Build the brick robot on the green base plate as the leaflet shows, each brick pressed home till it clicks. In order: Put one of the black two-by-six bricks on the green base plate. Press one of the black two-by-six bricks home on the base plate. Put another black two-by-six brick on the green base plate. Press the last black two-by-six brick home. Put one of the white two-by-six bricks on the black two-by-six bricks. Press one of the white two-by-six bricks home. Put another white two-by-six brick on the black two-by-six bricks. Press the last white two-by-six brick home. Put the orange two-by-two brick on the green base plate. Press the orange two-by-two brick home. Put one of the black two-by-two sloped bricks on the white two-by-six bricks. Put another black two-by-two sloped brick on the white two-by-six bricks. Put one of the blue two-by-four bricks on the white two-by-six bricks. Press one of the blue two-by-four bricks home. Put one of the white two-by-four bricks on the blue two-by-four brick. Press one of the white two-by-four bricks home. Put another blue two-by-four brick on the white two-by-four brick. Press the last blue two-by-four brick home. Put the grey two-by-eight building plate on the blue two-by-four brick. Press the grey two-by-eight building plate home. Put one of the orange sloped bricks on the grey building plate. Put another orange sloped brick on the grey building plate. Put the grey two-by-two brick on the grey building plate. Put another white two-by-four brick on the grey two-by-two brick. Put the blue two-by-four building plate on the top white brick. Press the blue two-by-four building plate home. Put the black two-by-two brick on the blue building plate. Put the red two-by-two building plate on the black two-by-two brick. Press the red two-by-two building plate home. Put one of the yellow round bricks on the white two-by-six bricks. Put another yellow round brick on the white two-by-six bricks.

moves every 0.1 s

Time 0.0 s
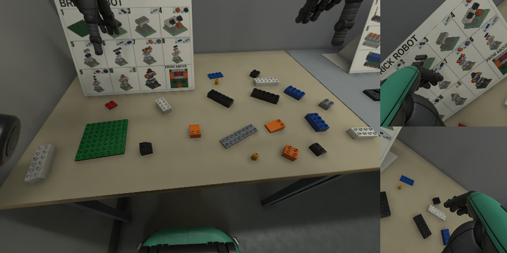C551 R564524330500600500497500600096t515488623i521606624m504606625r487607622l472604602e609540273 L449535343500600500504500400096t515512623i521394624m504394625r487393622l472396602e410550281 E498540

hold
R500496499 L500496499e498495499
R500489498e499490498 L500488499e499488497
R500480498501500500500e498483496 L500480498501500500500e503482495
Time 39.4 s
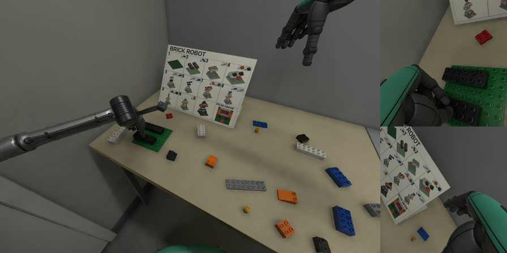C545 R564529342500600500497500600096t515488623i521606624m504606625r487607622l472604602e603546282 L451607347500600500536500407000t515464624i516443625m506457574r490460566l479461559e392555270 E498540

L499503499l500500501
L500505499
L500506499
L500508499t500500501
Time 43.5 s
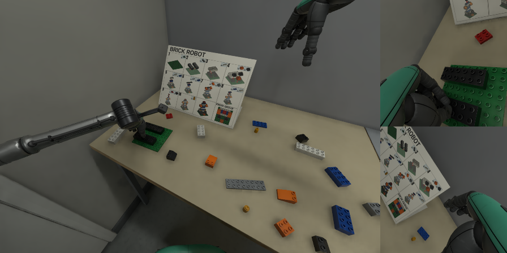C545 R564529342500600500497500600096t515488623i521606624m504606625r487607622l472604602e603546283 L451609348500600502537501407000t514460623i517446624m506457574r490460566l479461559e393557271 E498540

L498520499t501499500i500499500m500500499r500500499l500500499
L498522499t502495499i501504499m500500497r500500497l501500497
L498525499t502493498i501507498
L498502504500500500500t502492498i501509497m500500497r500500497
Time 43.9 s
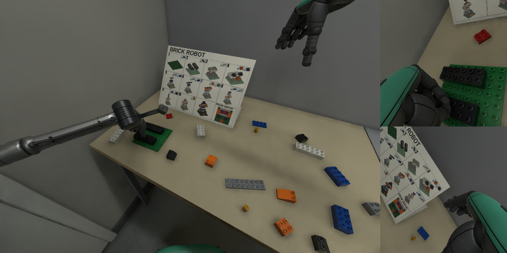C545 R564529342500600500497500600096t515488623i521606624m504606625r487607622l472604602e603546283 L452610348501600502536502407000t513457621i517446624m506456572r490460564l479461557e393558271 E498540

Lt503493498m500500497r500500497l501500498
Lt502493498i502509497m500500497l500500498
Li501507497m500500497r500500497l500500498
L500501498m500500497r500500497l500500498
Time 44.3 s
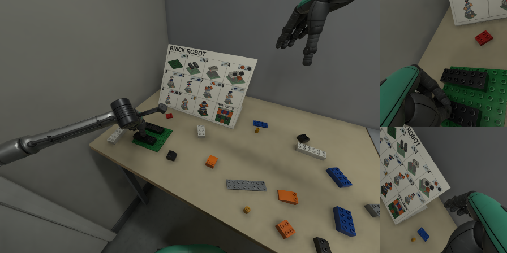C545 R564529342500600499497501600096t515488623i521606624m504606625r487607622l472604602e603546282 L452609348501600502536502407000t514459623i517449623m506456569r490460561l479461555e393557269 E498540

Li501507497m500500497l500499498
Lt501506502i499494502m500500506r500500505l500500504
Ri498500500m500488501r500494501l500499500
Ri496500500m500457488r500467498l502482507 Li499493502
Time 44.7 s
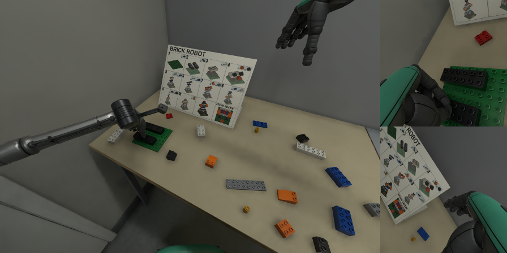C545 R564529342500600500497500600096t515488623i521606624m504604626r487606622l472604602e603546282 L452609348501600502536502407000t514460623i517448624m506457572r491460563l479461557e393557269 E498540

Ri495500500m502442464r502438474l505451500 Lt501505501i499493502r500500502l500500502
Rm502456455r502445453l507438474 Li499492502m500500501r500500502l500500502
Ri498500500m502480465r503469452l505456455 Lt500506501i498492502
Rm501495485l503484459 Lt500506502i498492503
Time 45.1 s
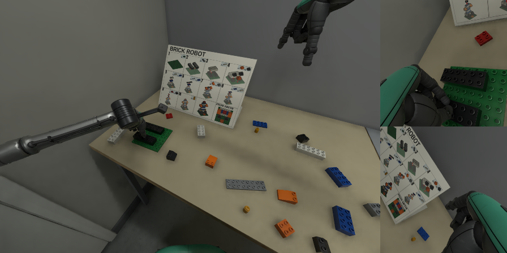C545 R564529342500600500497500600072t515488623i516604624m506545582r490541579l478539581e603546282 L452609348501600502536502407000t515462623i516445624m506456574r491460566l479461559e393557270 E498540

Rm500498493r500499491l500499480 Lt500506502i498492503
Rm500500495r500500498 Lt500506502i499493502
R504503500500501500500t500505501i500495501m500500497r500501496l501501497 L499497499t500512501i500496499
R512507499500503500500t500510501i500490501e512501488 L498486499t499516501
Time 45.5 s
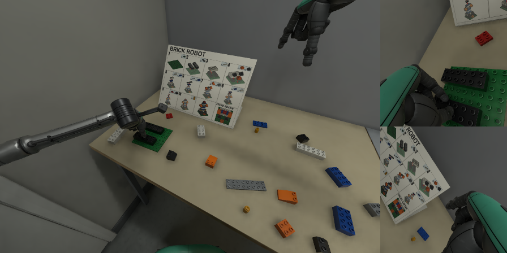C545 R564530342500600500498500600070t515489623i516604624m506544575r490540569l478539561e604546281 L451608347501600502537502407004t516466625i515437627m506456574r491460566l479461560e393557269 E498540

R520514497500505500500t500512501i500489501e518504481 L494472498500503500500t499512500
R525524495500507500500t500513500i500487500 L488464496500506500500t500501500
R527533495500507500500t500512500i500487500 L480461493500508500500t500496500
R528537495500508500500t500513500i500487500 L475458492500510500500
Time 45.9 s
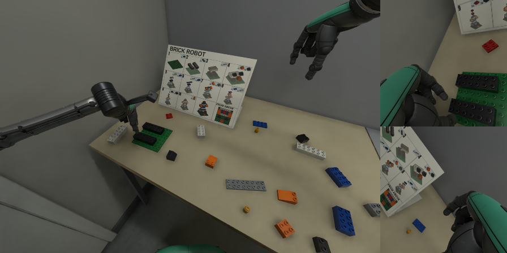C545 R574540340500600500507500600046t515505624i516587625m506544575r490540567l479539559e612550271 L446594346501600502529502404014t515475625i515435626m506456574r491460566l479461560e387551265 E498540

R529540495500508500500t500503500i500497500 L472458492500510500500
R530541495500508501500t500510500i500491500m500500499r500500498 L470459491500510500500
R530541495500508501500t500501500i500498500r500500499 L470459491500511500500
R530541495500509500500t500503500i500495500 L470460491499510500500
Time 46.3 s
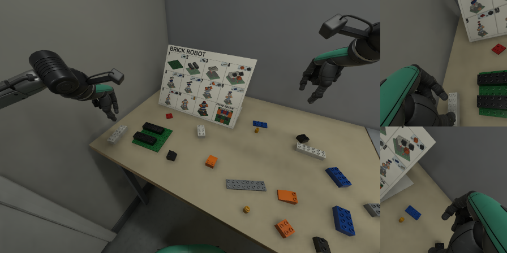C545 R587558338499600500519500598031t515514624i516578625m506544574r490540566l479539559e621554253 L433576342501600502514502401012t515472625i515435626m506456574r491460566l479461560e379543254 E498540

R529542495500509500500t500503500 L471462491499510500500
R529543495499508500500t500511499i500488499m500500499r500500499e506506469 L471465492500509500500
R528543495499508500500t500501500i500499500m500500501r501500500e499519476 L473472493500508500500
R529543495500509499500t499500500m500500501 L476483493500508500500
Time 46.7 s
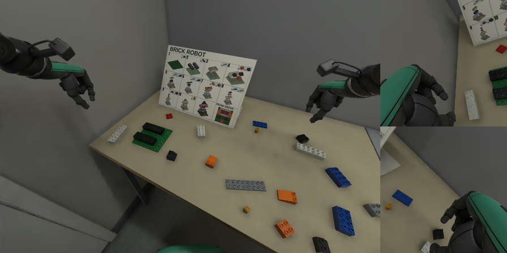C545 R600576337499600500531500595022t515520624i516571625m506544573r490540566l479539559e624557239 L421562338501600502500502400012t515472625i515435626m506456574r491460566l479461560e375537244 E498540

R529543495500509499500t500497500 L482492495500506500500
R527543495500508500500i499502500r499500500 L492497498
R525542495500508500500r499500500 L498499499
R523540496499508499500
